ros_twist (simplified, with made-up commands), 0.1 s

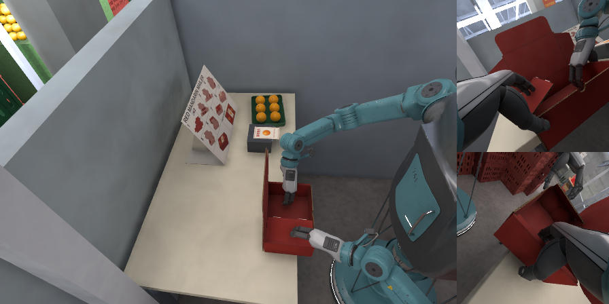R 496 -108 20, 11 -7 -99, -3 100 -7, 51, tips 15 14 124, 21 80 125, 4 80 125. L 436 98 89, 40 -38 -83, -87 12 -47, 71, tips 15 -3 124, 22 -90 126, 4 -89 125. Base. Camera 543 503 952, 18 -65 -74, -98 -15 -10

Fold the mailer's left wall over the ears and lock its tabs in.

right_twist: {linear: {x: 0.000, y: 0.000, z: 0.000}, angular: {x: 0.00, y: 0.00, z: 0.00}}
right_gripper: {position: 0.054}
right_thumb: {thumb_x: 0.000, thumb_y: 0.000, thumb_z: 0.000}
right_index: {index_x: 0.000, index_y: 0.000, index_z: 0.000}
right_middle: {middle_x: 0.000, middle_y: 0.000, middle_z: 0.000}
left_twist: {linear: {x: 0.009, y: -0.019, z: -0.005}, angular: {x: 0.57, y: 0.58, z: -0.42}}
left_gripper: {position: 0.066}
left_thumb: {thumb_x: 0.002, thumb_y: -0.017, thumb_z: 0.003}
left_index: {index_x: 0.000, index_y: 0.000, index_z: 0.000}
left_middle: {middle_x: 0.000, middle_y: 0.000, middle_z: 0.000}
cmd_vel: {linear: {x: 0.000, y: 0.000}, angular: {z: 0.00}}
